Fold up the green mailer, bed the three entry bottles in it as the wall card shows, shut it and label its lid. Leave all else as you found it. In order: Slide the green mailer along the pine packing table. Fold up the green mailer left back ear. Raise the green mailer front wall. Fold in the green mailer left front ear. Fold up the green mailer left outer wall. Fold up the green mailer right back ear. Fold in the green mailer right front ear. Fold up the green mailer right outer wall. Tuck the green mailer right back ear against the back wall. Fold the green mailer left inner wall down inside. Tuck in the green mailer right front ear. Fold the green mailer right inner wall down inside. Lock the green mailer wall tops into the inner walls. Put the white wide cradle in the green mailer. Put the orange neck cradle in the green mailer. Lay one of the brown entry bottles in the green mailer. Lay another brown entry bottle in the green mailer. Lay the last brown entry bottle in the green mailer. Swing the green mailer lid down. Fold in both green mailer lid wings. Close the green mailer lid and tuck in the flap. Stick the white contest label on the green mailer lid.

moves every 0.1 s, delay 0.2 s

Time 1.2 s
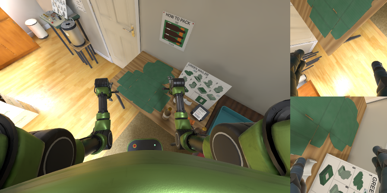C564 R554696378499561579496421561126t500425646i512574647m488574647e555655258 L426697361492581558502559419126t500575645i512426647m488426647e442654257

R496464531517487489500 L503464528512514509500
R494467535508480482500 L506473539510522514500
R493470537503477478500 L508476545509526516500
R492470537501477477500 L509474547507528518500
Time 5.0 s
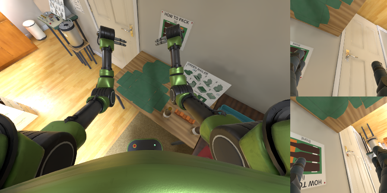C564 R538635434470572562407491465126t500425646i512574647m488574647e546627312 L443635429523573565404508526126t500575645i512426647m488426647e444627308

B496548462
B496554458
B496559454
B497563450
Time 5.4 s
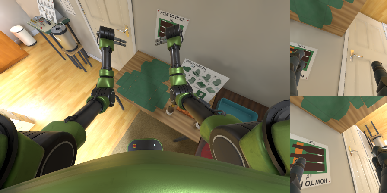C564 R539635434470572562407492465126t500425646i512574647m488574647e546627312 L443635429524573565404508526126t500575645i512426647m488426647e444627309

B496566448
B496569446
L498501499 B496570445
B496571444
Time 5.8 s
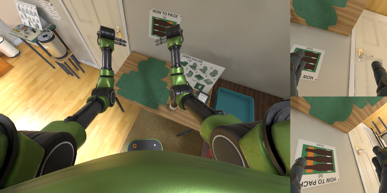C564 R539635434470572562407492465126t500425646i512574647m488574647e545627311 L444635430524573565404508526126t500575645i512426647m488426647e444627309

B496570445
B496569446
B496566448
B496563450
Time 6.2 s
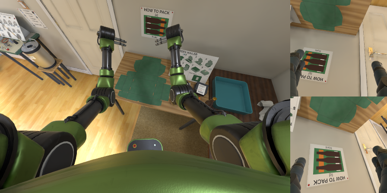C564 R539635434470572562407492465126t500425646i512574647m488574647e548627313 L444635430524573565404508526126t500575645i512426647m488426647e446627309

B496559453
B496556457
B496550461
B497543466
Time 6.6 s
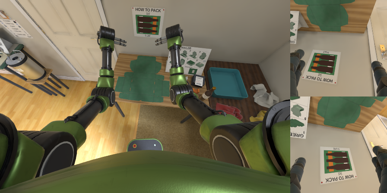C563 R538635435470572562407491465126t500425646i512574647m488574647e544627314 L443634431523573565404508526126t500575645i512426647m488426647e443627311

B498536472
B498528478
B498520484
B498512489
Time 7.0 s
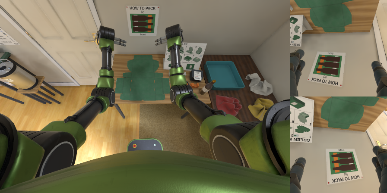C564 R542635432471573562407493465126t500425646i512574647m488574647e557626309 L447636428524573564404510526126t500575645i512426647m488426647e455626305

L524498502500501502500
hold
hold
R490500501500499499500
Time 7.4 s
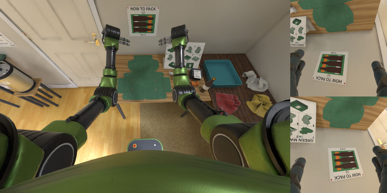C564 R547634435470572562407491465126t500425646i512574647m488574647e557626314 L452633430524572565404507527126t500575645i512426647m488426647e455625310

hold
hold
hold
hold
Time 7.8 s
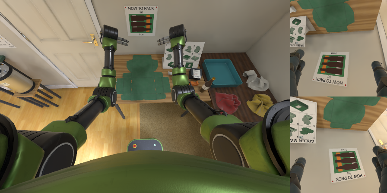C564 R546634434470573562407492465126t500425646i512574647m488574647e558626312 L450634429524572565404509527126t500575645i512426647m488426647e456626308

hold
hold
hold
hold
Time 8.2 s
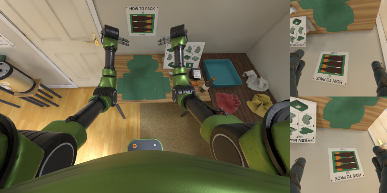C564 R546634434470572562407492465126t500425646i512574647m488574647e557626313 L451634430524572565404508527126t500575645i512426647m488426647e456626309

R499499497 L499499497
R502501497 L502500497
R504504498e490500503 L504503498e490503501
R504509499e490504504 L504508499e490508501
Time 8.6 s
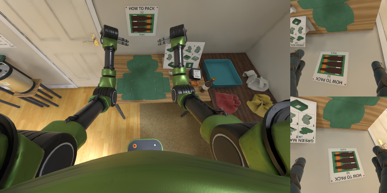C564 R546634434470572562407492465126t500425646i512574647m488574647e558626313 L451634429524572565404508527126t500575645i512426647m488426647e457626309

R503515500e489509504 L503514500e489513501
R501519500e489514504 L501519500e489518501
R500523499e489519503 L500523500e489522501
R500527498e490523503 L500528499e490526500
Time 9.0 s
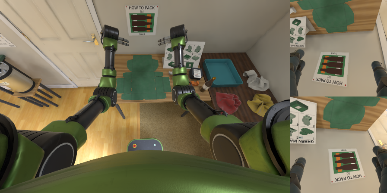C564 R546634434470572562407492465126t500425646i512574647m488574647e557627313 L451634430524572565404508527126t500575645i512426647m488426647e456626309

R501532498e490525502 L501531498e490528500
R502535499e490525501 L502534498e490529499
R503533499e490524502 L503532499e490528500
R503529499e490523503 L503529499e490527500
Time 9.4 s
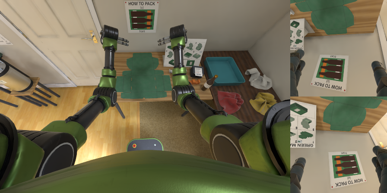C564 R546635434470572562407492465126t500425646i512574647m488574647e558628313 L451635430524572565404508527126t500575645i512426647m488426647e456627308

R502527499e490523503 L502527499e490526501
R501527499e490523503 L501527499e490526501
R501528499e490523503 L501528499e490527501
R501527499e490523503 L501527499e490527501
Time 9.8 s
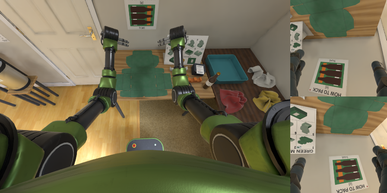C564 R546636434470572562407492465126t500425646i512574647m488574647e557628312 L450636430524572565404508527126t500575645i512426647m488426647e455627308

R502528499e490523503 L502527499e491527501
R502527499e490523503 L502526499e491526501
R502529499e490523503 L502528499e491526501
R502528499e490523503 L502527499e491526501
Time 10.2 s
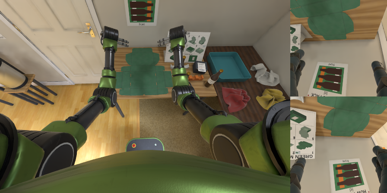C564 R546636434470572562407492465126t500425646i512574647m488574647e557627313 L450636430524572565404508527126t500575645i512426647m488426647e455626308

R501527499e490523503 L501527499e491526501
R501528499e490523503 L501527499e491527501
R501527499e491523503 L501527499e491527501
R502529499e491524503 L502528499e491527501
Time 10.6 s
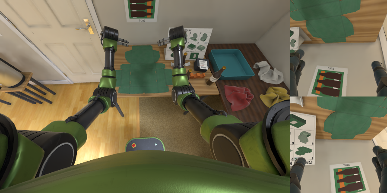C564 R546636434470572562407492465126t500425646i512574647m488574647e557627313 L450636430524572565404508527126t500575645i512426647m488426647e455626308

R502527499e491524503 L502527499e491527501
R502528499e491524503 L502528499e491527501
R501528499e491524503 L502528499e491527501
R501529499e491524502 L501529499e491527500
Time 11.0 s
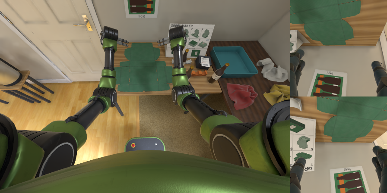C564 R546636434470572562407492465126t500425646i512574647m488574647e557628313 L450636430524572565404508527126t500575645i512426647m488426647e455627308

R501527499e491523503 L501527499e491526501
R501527499e491523503 L501526499e491526501
R501527499e491523503 L502526499e491527501
R502528499e491524503 L502527499e491527501
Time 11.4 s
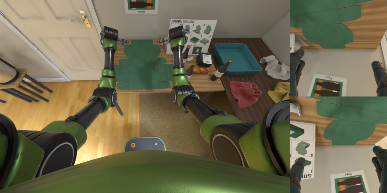C564 R545636434470572562407492465126t500425646i512574647m488574647e556628313 L450636430524572565404508527126t500575645i512426647m488426647e455627308

R502528499e491524503 L502528499e491527501
R502528499e492524502 L501528499e491527501
R501528499e491524502 L501528499e491527500
R501527499e491524503 L501527499e492527501
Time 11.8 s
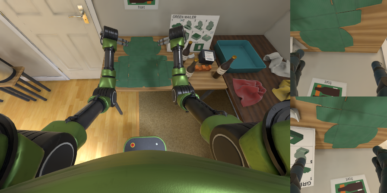C564 R545635434470572562407492465126t500425646i512574647m488574647e556628313 L450635430524572565404508527126t500575645i512426647m488426647e454627309

R501526499e491524503 L501525499e492527501
R501523499e492523504 L501522499e492526502
R501519499e492519504 L501518499e492521502
R501514499e492512504 L502513499e492515502
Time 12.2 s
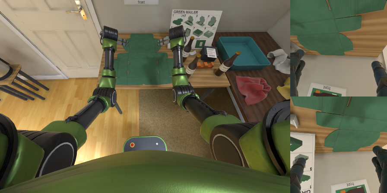C564 R545635434470572562407492465126t500425646i512574647m488574647e556628313 L450635430524572565404508527126t500575645i512426647m488426647e454627309

L502508499
R502504498
hold
hold
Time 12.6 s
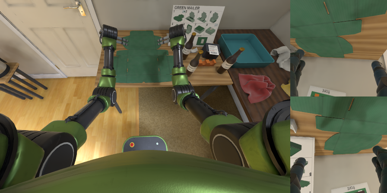C564 R545634434470572562407492465126t500425646i512574647m488574647e556626313 L449634430524572565404508527126t500575645i512426647m488426647e454626309

hold
hold
R500523504 L501522504
R500544508 L501543508
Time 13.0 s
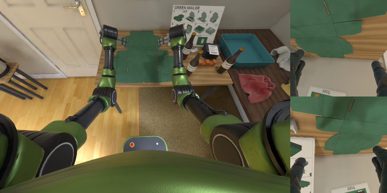C564 R545634434470572562407492465126t500425646i512574647m488574647e556626313 L450634430524572565404508527126t500575645i512426647m488426647e454626309

R499563511 L501562511
R500566511 L501566512
R500564509 L501564510
R500558507 L501558507
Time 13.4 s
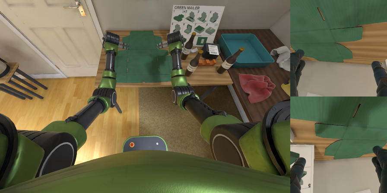C564 R545653438470573562407492465126t500425646i512574647m488574647e556627312 L450653434524573564404508527126t500575645i512426647m488426647e454627308

R500549503 L501549503
R501539500 L501539500
R501525498 L501525499
R502513495 L501512495
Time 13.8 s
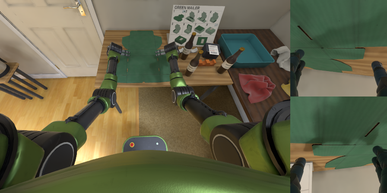C564 R544668439470572562407492465126t500425646i512574647m488574647e556627312 L449668435524572565404508527126t500575645i512426647m488426647e454627308

R502504480 L502503480
R503503461 L503502461
R503502446 L504502447
R504502439 L504502440
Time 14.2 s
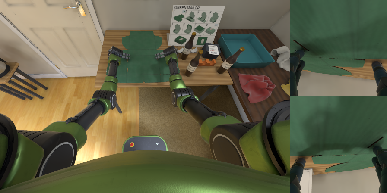C564 R544671435470572563407493464126t500424645i512574647m488574647e556632307 L449670430524572565404508527126t500576645i512426647m488426647e453632303

R503502438499501501500 L504502439
R503502438 L504502439499501499500
R503502439 L504502440
R504502440 L504502441
